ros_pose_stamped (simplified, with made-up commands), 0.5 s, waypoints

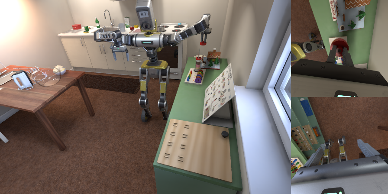R 372 -155 306, 0 0 -100, 0 -100 0, 110. L -135 494 305, 0 0 -100, 40 92 0, 21. Base. Camera 1521 512 831, -74 -32 -59, -32 94 -10
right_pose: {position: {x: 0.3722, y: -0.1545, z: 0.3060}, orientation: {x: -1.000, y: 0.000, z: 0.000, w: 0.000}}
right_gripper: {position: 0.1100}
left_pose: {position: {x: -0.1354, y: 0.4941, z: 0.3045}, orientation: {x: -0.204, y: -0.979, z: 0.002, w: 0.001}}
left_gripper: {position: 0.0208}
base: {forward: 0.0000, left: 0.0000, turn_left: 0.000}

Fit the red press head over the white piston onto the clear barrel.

right_pose: {position: {x: 0.3726, y: -0.1547, z: 0.3058}, orientation: {x: -1.000, y: 0.000, z: 0.000, w: 0.000}}
left_pose: {position: {x: -0.0690, y: 0.4766, z: 0.2986}, orientation: {x: -0.261, y: -0.965, z: 0.001, w: 0.001}}
left_gripper: {position: 0.0002}
base: {forward: -0.0001, left: 0.0000, turn_left: 0.000}
